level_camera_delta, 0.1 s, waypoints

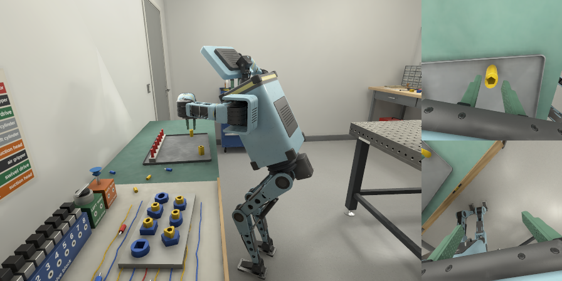R 178 198 1701, 0 100 -1, 49 1 87, 110. L -160 457 1606, 0 100 0, 97 0 -24, 39. Base. Camera 528, -1 33 94, 100 4 0

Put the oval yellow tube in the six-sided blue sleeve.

R500499499501500500500 L499514500501499500500 B500500500
